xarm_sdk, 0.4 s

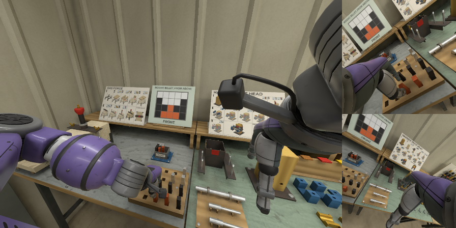R 408 -17 1103, 0 0 -100, 100 0 0, 96, tips 15 -12 123, 21 106 124, 4 106 125, -13 107 122. L 436 254 849, 5 2 -100, -96 -28 -5, 13, tips 16 -27 124, 15 -67 125, 6 -44 74, -10 -40 66. Base. Camera 187 46 1281, 82 46 -34, 49 -87 0
right.set_servo_cartesian([408.4, -17.3, 1102.9, -180.0, 0.0, 89.9])
right.set_gripper_position(850)
right.move_thumb(15.0, -12.1, 123.1)
right.move_index(21.1, 105.7, 124.2)
right.move_middle(3.9, 106.3, 125.3)
right.move_ring(-12.5, 106.7, 121.6)
left.set_servo_cartesian([436.4, 253.6, 848.8, -177.2, 0.2, -73.8])
left.set_gripper_position(115)
left.move_thumb(15.6, -27.2, 124.0)
left.move_index(14.9, -66.9, 125.1)
left.move_middle(6.5, -43.5, 74.0)
left.move_ring(-10.1, -40.3, 66.1)
base.move(0.0, 0.0, 0.0)

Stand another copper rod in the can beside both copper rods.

right.set_servo_cartesian([408.4, -17.4, 1102.6, -180.0, 0.0, 89.9])
left.set_servo_cartesian([436.6, 253.9, 836.8, -177.5, 0.2, -73.9])
left.set_gripper_position(49)
left.move_thumb(14.9, -32.3, 124.0)
left.move_index(15.0, -60.3, 125.3)
left.move_middle(6.2, -43.2, 73.7)
left.move_ring(-10.1, -40.3, 66.2)
